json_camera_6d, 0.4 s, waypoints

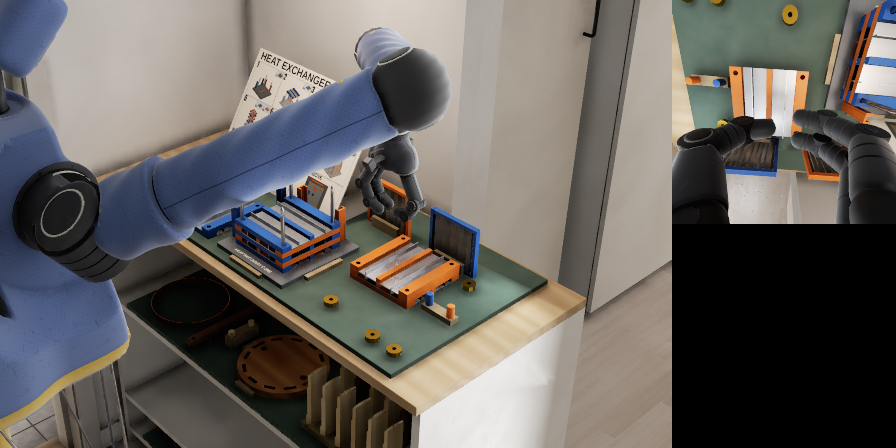R 111 -22 2121, -1 85 52, -70 -38 61, 19, tips 0 -22 159, 15 19 160, -15 20 161. Camera 1247, 0 -85 -52
{"arm": {"position": [0.111, -0.022, 2.121], "rotation": [-0.718, 0.354, -0.599, -0.695, -0.381, 0.609], "gripper": 0.019, "thumb": [0.000, -0.022, 0.159], "index": [0.015, 0.019, 0.160], "middle": [-0.015, 0.020, 0.161]}}

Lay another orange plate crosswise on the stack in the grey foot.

{"arm": {"position": [0.142, 0.060, 2.154], "rotation": [-0.714, 0.364, -0.598, -0.700, -0.376, 0.607], "gripper": 0.019, "thumb": [0.000, -0.021, 0.159], "index": [0.015, 0.020, 0.160], "middle": [-0.015, 0.020, 0.161]}}
